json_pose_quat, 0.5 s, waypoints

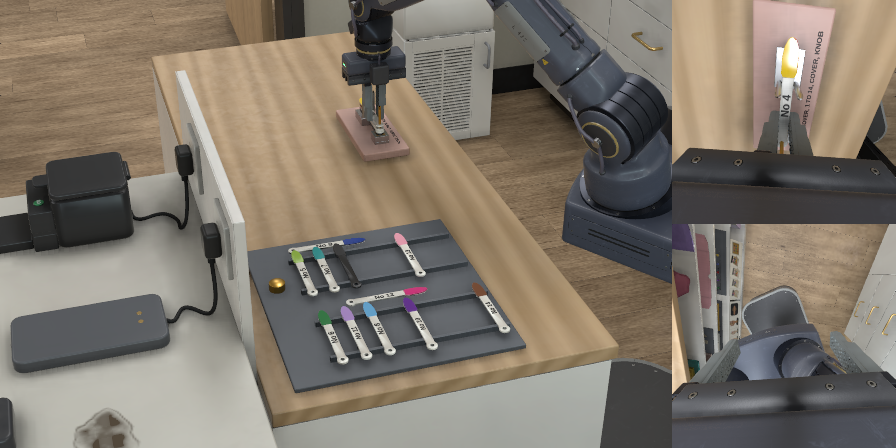R 251 -170 281, 0 0 -100, -31 -95 0, 110. L 565 205 61, 0 0 -100, -54 -84 0, 11. Base. Camera -666 1672 1000, 57 -63 -53, -75 -66 -2
{"right": {"position": [0.251, -0.170, 0.281], "rotation": [0.002, -0.988, 0.155, 0.002], "gripper": 0.110}, "left": {"position": [0.565, 0.205, 0.061], "rotation": [0.001, 0.959, -0.282, -0.002], "gripper": 0.011}, "base": [0.000, 0.000, 0.000]}

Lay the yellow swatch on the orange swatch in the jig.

{"right": {"position": [0.252, -0.170, 0.281], "rotation": [0.001, -0.988, 0.155, 0.002]}, "left": {"position": [0.565, 0.206, 0.057], "gripper": 0.027}}
